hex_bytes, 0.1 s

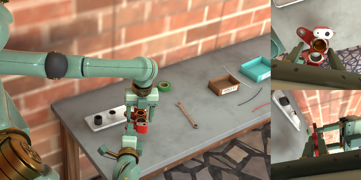R 35 946 1056, 4 0 100, 0 -100 0, 12. L 68 937 1102, 0 100 0, 100 0 6, 66. Camera 1071, 3 59 80, 100 -6 0

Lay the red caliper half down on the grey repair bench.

800800800800800800FF280B80380A800800800660
